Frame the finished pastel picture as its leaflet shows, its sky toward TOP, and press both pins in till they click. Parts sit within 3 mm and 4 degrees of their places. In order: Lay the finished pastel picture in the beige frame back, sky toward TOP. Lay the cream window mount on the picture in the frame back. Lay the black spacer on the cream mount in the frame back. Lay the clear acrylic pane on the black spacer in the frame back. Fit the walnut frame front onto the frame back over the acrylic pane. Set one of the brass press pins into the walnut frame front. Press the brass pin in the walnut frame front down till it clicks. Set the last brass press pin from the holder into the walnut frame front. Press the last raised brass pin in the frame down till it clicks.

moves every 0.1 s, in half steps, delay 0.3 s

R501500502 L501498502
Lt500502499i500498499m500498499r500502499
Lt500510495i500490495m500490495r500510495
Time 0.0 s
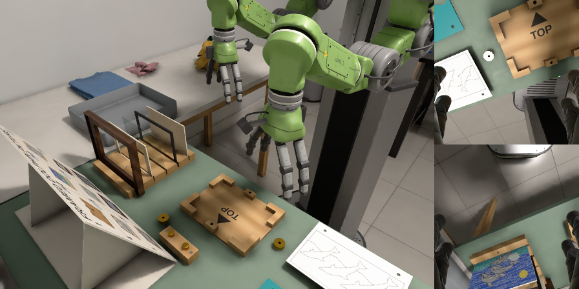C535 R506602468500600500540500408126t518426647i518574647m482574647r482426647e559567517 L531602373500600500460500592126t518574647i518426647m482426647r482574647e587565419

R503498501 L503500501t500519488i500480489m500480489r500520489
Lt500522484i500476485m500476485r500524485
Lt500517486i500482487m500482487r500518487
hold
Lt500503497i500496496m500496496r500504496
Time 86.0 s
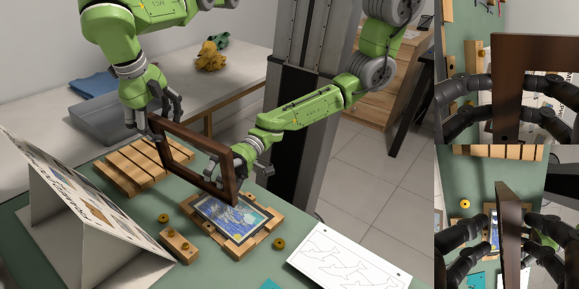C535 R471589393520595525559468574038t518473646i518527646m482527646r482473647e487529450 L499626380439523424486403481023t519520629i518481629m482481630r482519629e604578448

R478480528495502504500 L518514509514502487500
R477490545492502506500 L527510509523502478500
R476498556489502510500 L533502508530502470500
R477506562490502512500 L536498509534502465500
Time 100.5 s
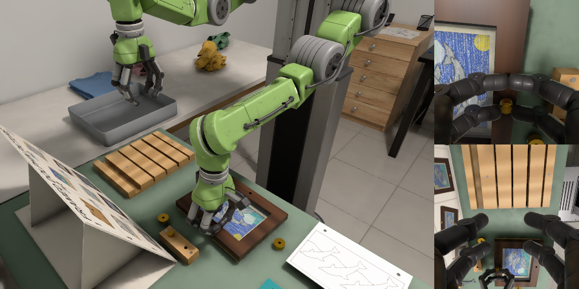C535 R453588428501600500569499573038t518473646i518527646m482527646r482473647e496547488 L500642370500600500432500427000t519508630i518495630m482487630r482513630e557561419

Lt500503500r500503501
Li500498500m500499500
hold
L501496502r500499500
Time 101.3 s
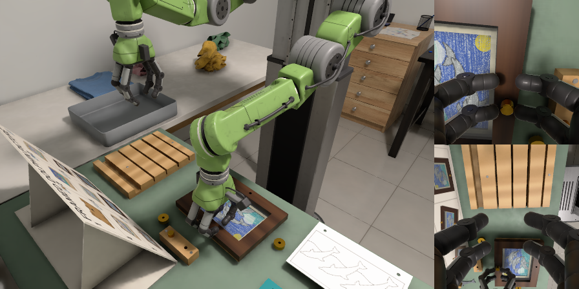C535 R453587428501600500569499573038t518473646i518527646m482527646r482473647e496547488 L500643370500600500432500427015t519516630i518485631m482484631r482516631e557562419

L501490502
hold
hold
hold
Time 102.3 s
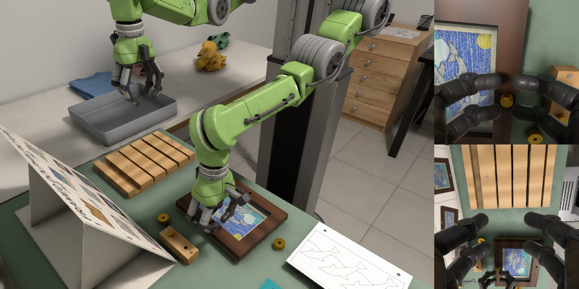C535 R453588428501600500569499573038t518473646i518527646m482527646r482473647e496547488 L500640370500600500432500427008t519512630i518488631m482488631r482512631e557561420

Lt500496500i500504500m500504500
Lt500496500r500497499
L503500501t500499498i500504497m500505497r500495497
Lt500498498i500505497m500505497r500494497
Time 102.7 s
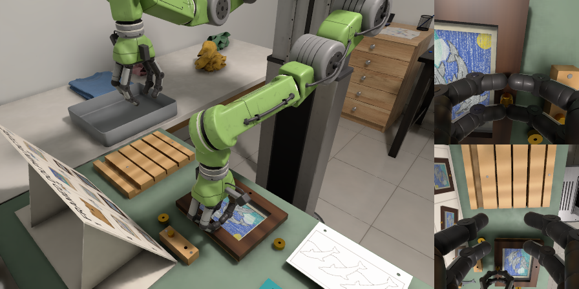C535 R453588428501600500569499573038t518473646i518527646m482527646r482473647e496547488 L500640370500600500432500427000t519508631i518493631m482493631r482507631e557561420

L501502502m500505497
L500504500i500505498
L500508500
L501514502t500498499i500504498
L501516502m500504498r500496498
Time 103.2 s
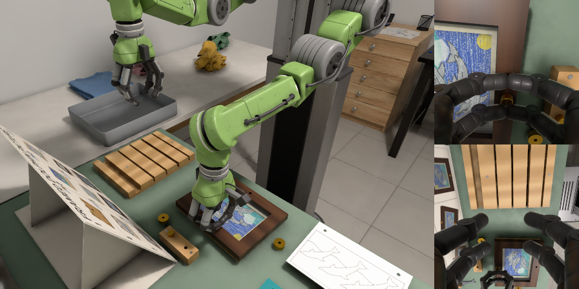C535 R453588428501600500569499573038t518473646i518527646m482527646r482473647e496547488 L500640370500600500432500427000t519507630i518495631m482494631r482506631e557561420

L504522503m500504498r500496498
L505526502t500499499
L505524502501500497500i500503498m500503499r500497499
L504516503
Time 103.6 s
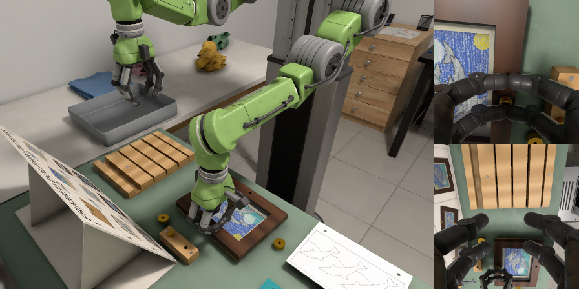C535 R453587428501600500569499573038t518473646i518527646m482527646r482473647e496547488 L499642370499600500432499427000t519507631i518495631m482494630r482505630e557561419

L504516505
Lr500498500
hold
hold
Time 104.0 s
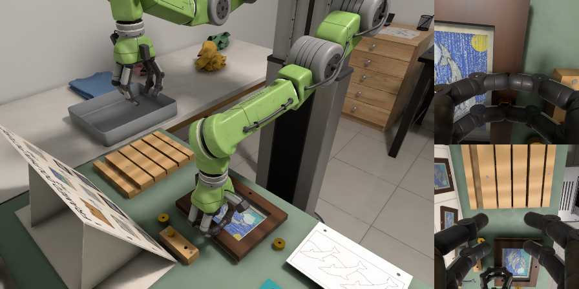C535 R453587428501600500569499573038t518473646i518527646m482527646r482473647e496547488 L499644370499600500432500427000t519508630i518495631m482493629r482505629e556562418

L504504505t500500499i500501498m500501501r500500501
L504494503t500505500i500495499m500495502r500507502
L496482500t500510500i500488500m500488502r500514502
L482472495t500511500i500486500m500486501r500514501
L463478489t500507500m500491500
L450494484t500502500i500496500m500496500r500504500
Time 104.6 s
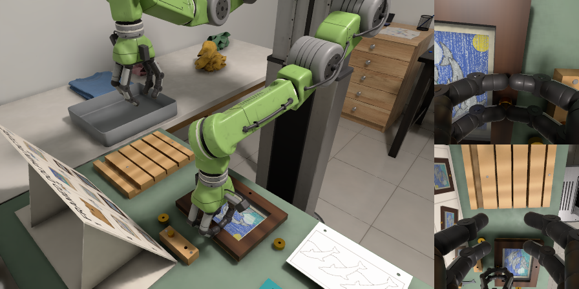C535 R453588427501600500569499573038t518473646i518527646m482527646r482473647e496547487 L499643370500600501432501427002t519511630i518492630m482491630r482509630e556562419

L441502480r500501500
L438506479m500501500r500499500
L444506481
L455506484
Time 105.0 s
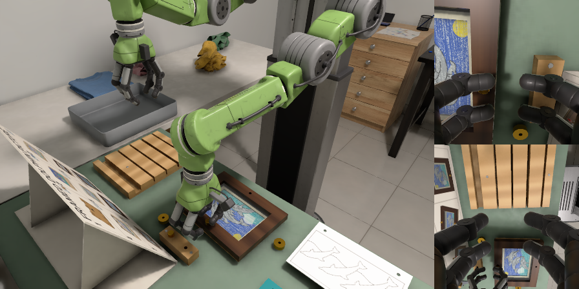C535 R453587428500600500569499573038t518473646i518527646m482527646r482473647e496547488 L491640367501600500432501427022t519519630i518481630m482480630r482520630e550559415

L473502491
L489498496m500501500r500499500
hold
hold
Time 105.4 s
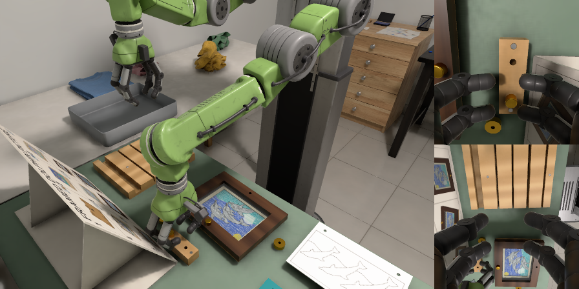C535 R453588427501600500569499573038t518473646i518527646m482527646r482473647e496547488 L479642363501600501432501427022t519519630i518481630m482481630r482520630e537553407

hold
hold
L501502502
L501506502
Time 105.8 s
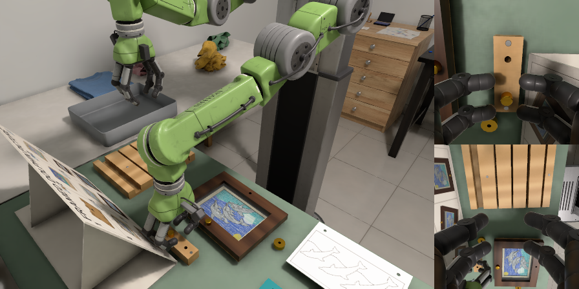C535 R453587428501600500569499573038t518473646i518527646m482527646r482473647e496547488 L478642363501600500432501427022t519519630i518481630m482481630r482519630e536552406

L503512501
L504512503
L503510501
L503506501
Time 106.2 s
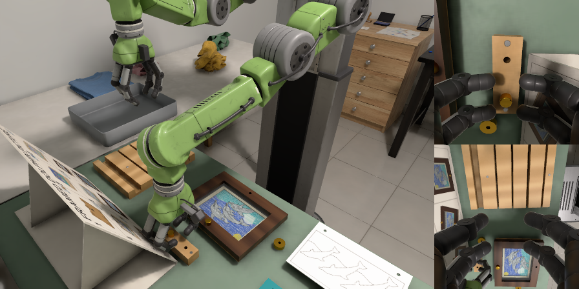C535 R453588428501600500569499573038t518473646i518527646m482527646r482473647e496547488 L478643362501600500432501427022t519519630i518481630m482481630r482519630e536552406

hold
hold
L501498502
Lt500495500i500504500m500504500r500495500
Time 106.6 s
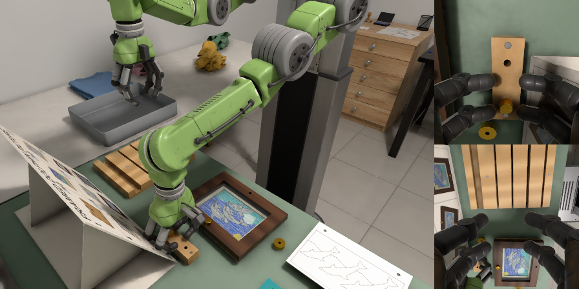C535 R453587428501600500569499573038t518473646i518527646m482527646r482473647e496547488 L478646362500600500432501427022t519519630i518481630m482481630r482519630e535552405

hold
Li500504500m500504500r500495500
Lt500497500i500504500m500504500r500495500
Li500504500m500504500r500495500
Lt500497500i500504500m500504500r500495500
Lt500497500i500504500m500499500r500501500
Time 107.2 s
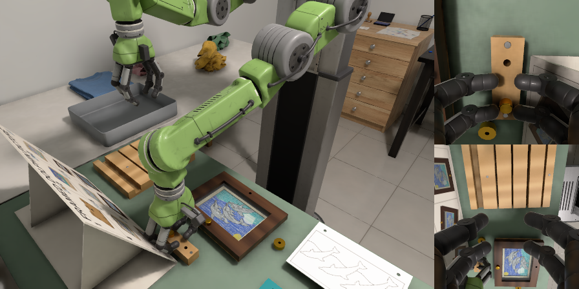C535 R453588428501600500569499573038t518473646i518527646m482527646r482473647e496547488 L478646362500600500432500427013t519514630i518485630m482485630r482514630e535552405

Lt500496500i500504500r500501499
Lt500496500i500505500
Lt500496500i500505500
Lt500496500
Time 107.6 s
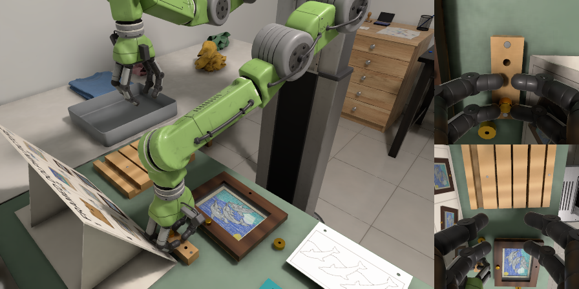C535 R453587428501600500569499573038t518473646i518527646m482527646r482473647e496547488 L478645362500600500432500427005t519511630i518489630m482486631r482512631e535552405

Lt500500499i500501499m500502499r500498499
Lt500499499i500503498m500505499r500496499
Lt500497499i500503499m500505500r500495500
Lt500500499i500502499m500501499r500499499
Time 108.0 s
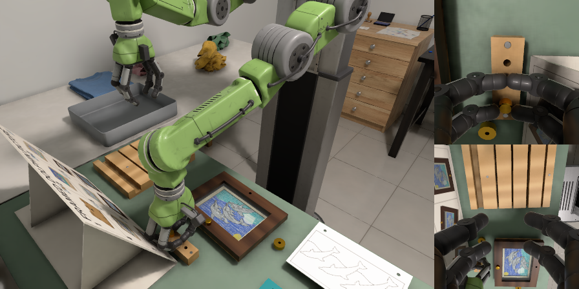C535 R453588428501600500569499573038t518473646i518527646m482527646r482473647e496547488 L478646362500600500432501427000t519507631i518493631m482486630r482513630e535552405

Lt500499499i500503498m500502498r500498498
hold
hold
L503492501
L503484501
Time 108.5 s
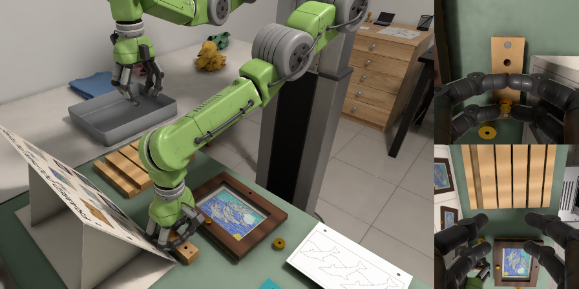C535 R453587428501600500569499573038t518473646i518527646m482527646r482473647e496547488 L478645363500600500432500427000t519507630i518494630m482487630r482512630e535552405

L504474503
L504466503
L504460505r500498499
L511462508
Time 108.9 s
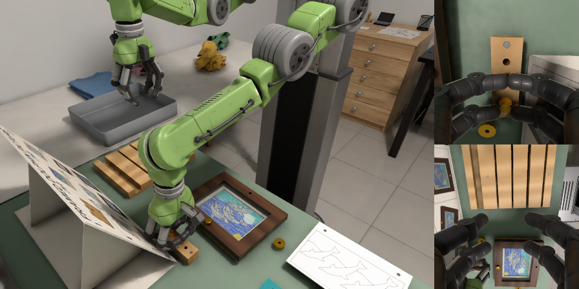C535 R453588428501600500569499573038t518473646i518527646m482527646r482473647e496547488 L478644362500600500432500427000t519507630i518494630m482486630r482512630e535552406

L528470520
L550480534
L573490549500500500500
L586496558
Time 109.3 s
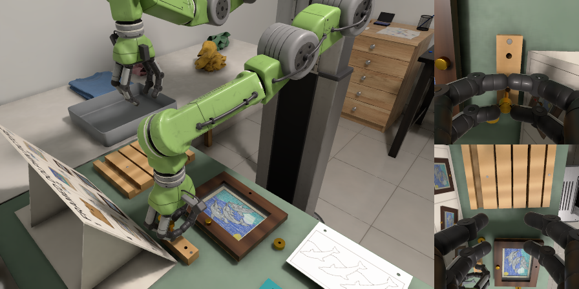C535 R453588428501600500569499573038t518473646i518527646m482527646r482473647e496547488 L479637363500600500432500427000t519507630i518494630m482486630r482512630e539552408

L593500563
L592500564
L590502561
L586504558
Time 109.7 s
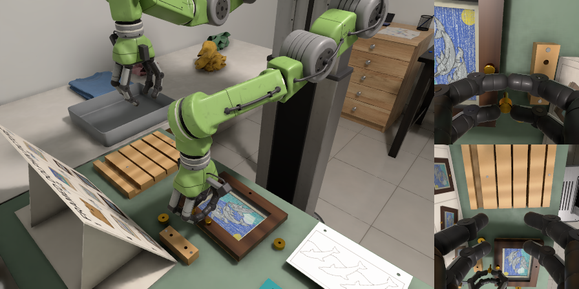C535 R453588428501600500569499573038t518473646i518527646m482527646r482473647e496547488 L493634372499600499432499427000t519507630i518494630m482486630r482512630e554559419

L577506553
L568510547
L554512538
L544514532
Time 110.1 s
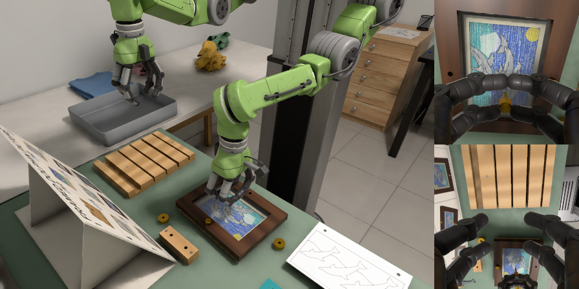C535 R453588428501600500569499573038t518473646i518527646m482527646r482473647e496547488 L512634385499600499432499427000t519507630i518494630m482486630r482512630e573563433

L533510522
L523508515
L512504510
hold
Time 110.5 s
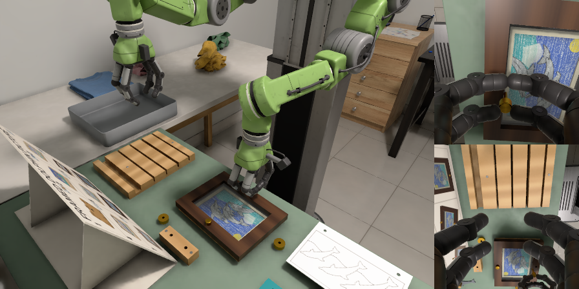C535 R453587428501600500569499573038t518473646i518527646m482527646r482473647e496547488 L524636394500600500432499427000t519507630i518494630m482486630r482512630e584563442

hold
hold
L502500499
L502502499
L500504500
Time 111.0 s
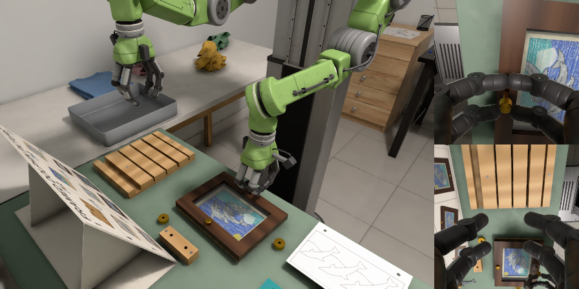C535 R453588428501600500569499573038t518473646i518527646m482527646r482473647e496547487 L527637396500600500432500427000t519507630i518494630m482486630r482512630e586563444

L500504500
L501508502
L501510502
L501512502
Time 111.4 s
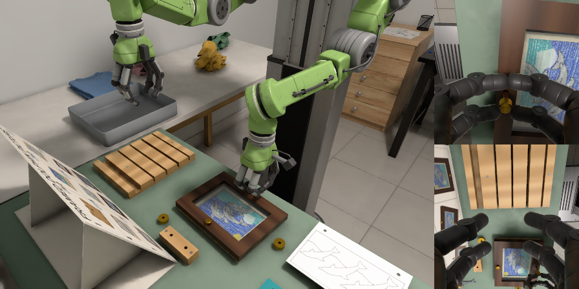C535 R453587428501600500569499573038t518473646i518527646m482527646r482473647e496547488 L527638396500600500432500427000t519507630i518494630m482486630r482512630e586563444

L501514502
L501516502
L503516501
hold
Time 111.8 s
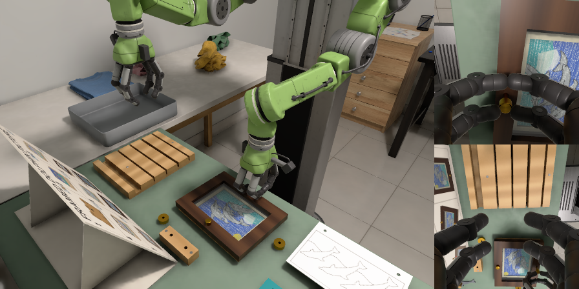C535 R453587428501600500569499573038t518473646i518527646m482527646r482473647e496547488 L527640396500600500432500427000t519507630i518494630m482486630r482512630e586564444

hold
Lt500501499i500500499m500502500r500499500
Lt500505500i500494500m500500501r500502501
Lt500508501i500491501m500498501r500503501
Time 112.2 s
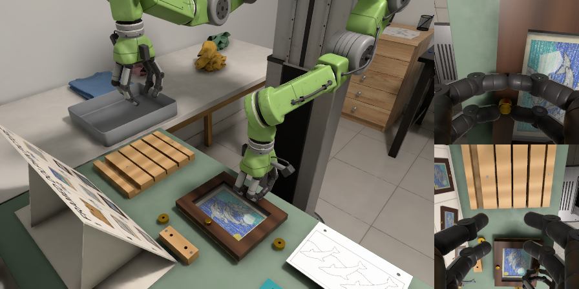C535 R453588428501600500569499573038t518473646i518527646m482527646r482473647e496547488 L527642396500600500432500427000t519507630i518494630m482486629r482512629e585565443

Li500492501r500504501
L501502502m500498501r500503501
hold
hold
hold
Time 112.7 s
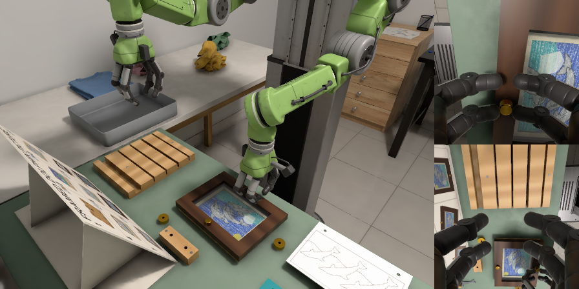C535 R453588428501600500569499573038t518473646i518527646m482527646r482473647e496547487 L527643396500600500432500427012t519514631i518487631m482485630r482514630e585565443

L501492502
L501486502
L503484501
L503486501
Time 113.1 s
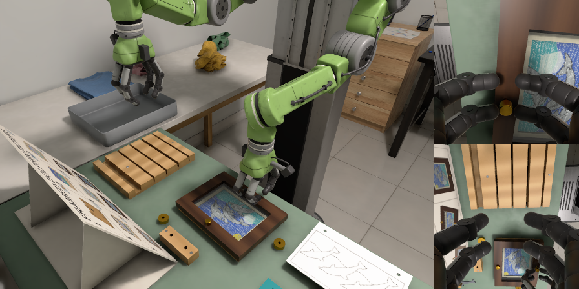C535 R453587428501600500569499573038t518473646i518527646m482527646r482473647e496547488 L527643396500600500432500427014t519515631i518485631m482484631r482516631e585565443

hold
L501496502
hold
hold
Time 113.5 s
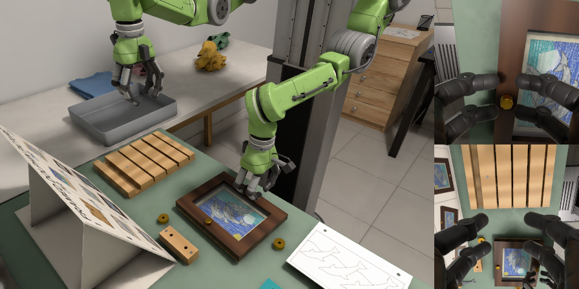C535 R453587428501600500569499573038t518473646i518527646m482527646r482473647e496547488 L527640396500600500432500427014t519515631i518485631m482484631r482516631e586564444

Lt500496500i500503500m500503500r500497500
Lt500494500i500505500m500505500r500495500
L501500502t500494500i500505500m500505500r500495500
Lt500496500i500505500m500505500r500495500
Lt500496500i500505500m500505500r500495500
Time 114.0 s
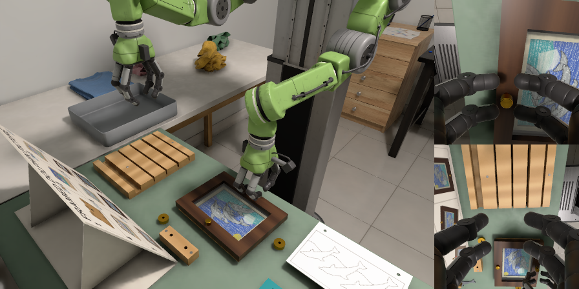C535 R453587428501600500569499573038t518473646i518527646m482527646r482473647e496547488 L527640396500600500432500427011t519513631i518486631m482486631r482515631e586564444

Li500505500m500505500r500495500
Lt500496500i500504500m500505500r500495500
L500500500t500498498i500504498m500503498r500497498
L500502500t500497497i500505497m500504497r500496497
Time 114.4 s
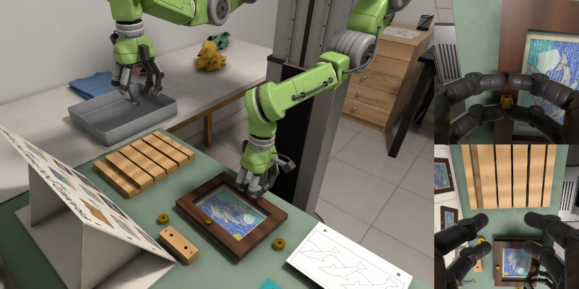C535 R453588428501600500569499573038t518473646i518527646m482527646r482473647e496547488 L527640396500600500432500427000t519507631i518492631m482492631r482508631e586564444

L501504502
L501506502
L501510502m500504499r500496499
L501514502
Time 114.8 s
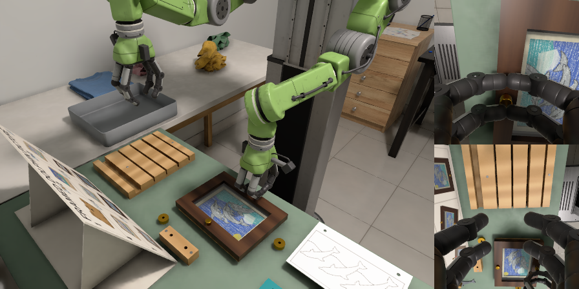C535 R453588428501600500569499573038t518473646i518527646m482527646r482473647e496547488 L527640396500600500432500427000t519506631i518494631m482494630r482506630e586564444

L503518501i500504498m500503499
L503524501t499498499r500497499
L504524503r500497499
L504520503500500500500i500503498
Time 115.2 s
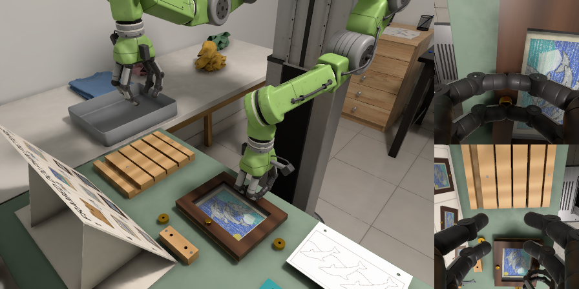C535 R453587428501600500569499573038t518473646i518527646m482527646r482473647e496547488 L526642396500600500432500427000t519506631i518494631m482494630r482506630e585565443

Lm500503500r500498500
Lt500499498
hold
hold
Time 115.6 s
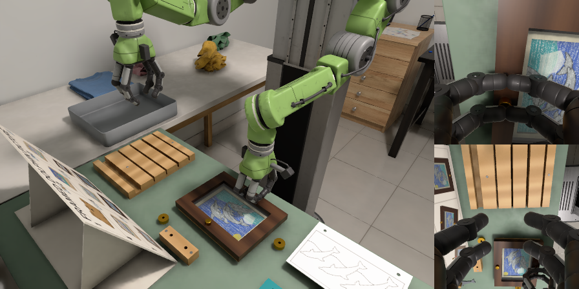C535 R453587428501600500569499573038t518473646i518527646m482527646r482473647e496547487 L526644396499600500432499427000t518506631i518494631m482493628r482506628e585566443

L505504502m500502501r500499501
L505492502t500505501i500496500m500495502r500505502
L503468501t500516502i500483501m500483502r500517502
L501440502t500523501i500475501m500476501r500524501
L502422504t500519500m500480500
L504416503m500489500
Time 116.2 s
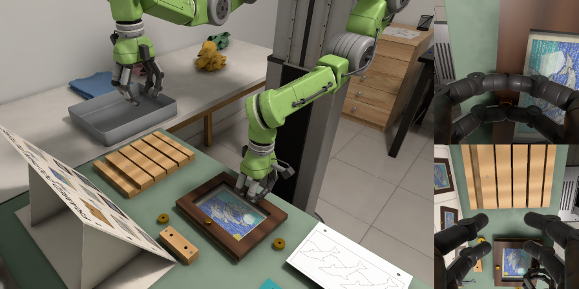C535 R453588428501600500569499573038t518473646i518527646m482527646r482473647e496547487 L527643396499600500432500427000t518508630i518493630m482493629r482507630e586566444

L501426502t500503500
L500442500
L500464500t500499499
Li500501499m500501500r500499500
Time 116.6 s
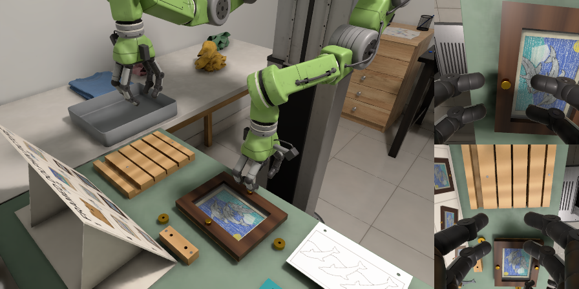C535 R453587428501600500569499573038t518473646i518527646m482527646r482473647e496547488 L527628396499600500432499427045t518531631i518470631m482470630r482530631e587561445

L501496502
Lt500499500
hold
hold
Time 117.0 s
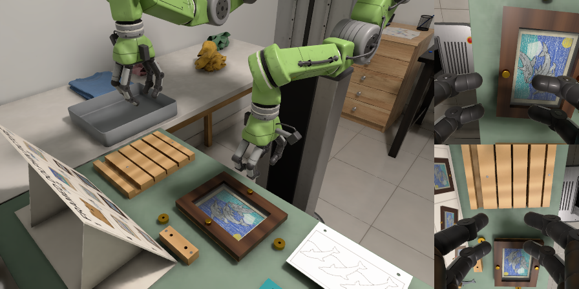C535 R453588428501600500569499573038t518473646i518527646m482527646r482473647e496547487 L527620396499600500432499427046t518531631i518469631m482469631r482531631e587559445

hold
hold
hold
hold
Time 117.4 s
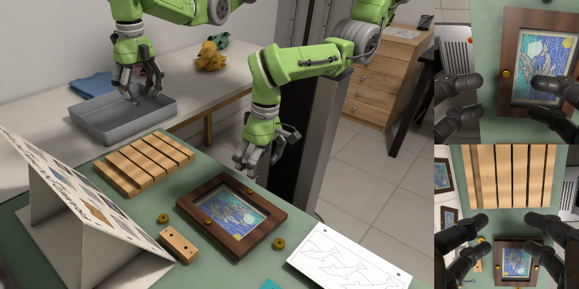C535 R453587428501600500569499573038t518473646i518527646m482527646r482473647e496547488 L527620396500600500432500427045t518530630i518470630m482470631r482530631e587558445

hold
hold
hold
hold
